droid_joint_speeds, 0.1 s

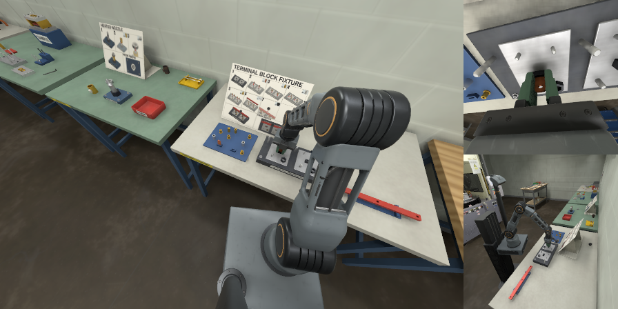R joints 2 24 115 0 40 17, 467 -17 69, 1 0 -100, -33 -94 0, 17. Torso joints 505. Base. Camera 11 174 671, 55 6 -83, 10 -99 0

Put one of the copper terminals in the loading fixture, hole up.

[0.00, 0.00, 0.00, 0.00, 0.00, 0.00, 0.68, 0.000, 0.000, 0.000, 0.00]
